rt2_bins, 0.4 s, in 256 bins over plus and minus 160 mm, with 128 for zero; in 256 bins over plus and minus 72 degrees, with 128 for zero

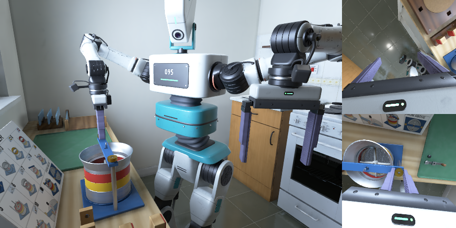R 388 -141 201, 0 0 -100, -38 -93 0, 29. L 270 470 274, 0 0 -100, 64 -77 0, 128. Base. Camera 750 609 484, -69 -68 -24, -70 71 1

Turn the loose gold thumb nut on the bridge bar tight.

0 128 128 128 128 127 43 209 128 128 128 128 128 128 0 128 128 128
